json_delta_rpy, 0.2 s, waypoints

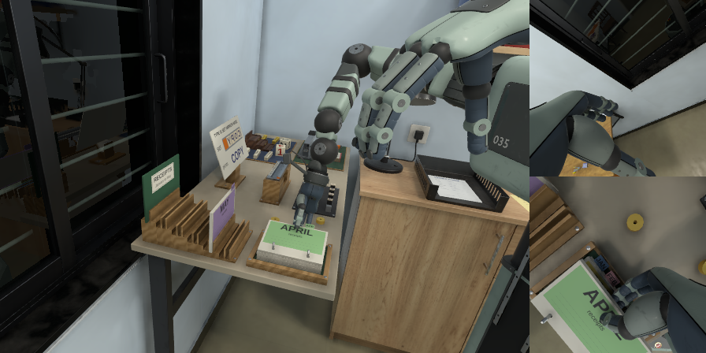R 441 -203 880, 39 78 -49, -9 -50 -86, 11, tips 12 29 104, 16 54 105, 4 52 105, -12 50 102. L 492 241 1245, 0 0 -100, -100 0 0, 81, tips 13 10 103, 18 -89 104, 3 -89 105, -11 -90 102. Base. Camera 661 472 1315, -17 -90 -40, -99 15 8

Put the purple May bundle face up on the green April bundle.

{"right": {"position": {"x": -4.8, "y": -10.6, "z": 0.3}, "thumb": {"thumb_x": 0.0, "thumb_y": -0.4, "thumb_z": 0.0}, "index": {"index_x": 0.0, "index_y": -1.6, "index_z": 0.0}, "middle": {"middle_x": -0.1, "middle_y": -0.3, "middle_z": -0.3}, "ring": {"ring_x": 0.1, "ring_y": -0.3, "ring_z": -0.2}}, "left": {"position": {"x": -0.1, "y": 0.1, "z": 0.0}}}
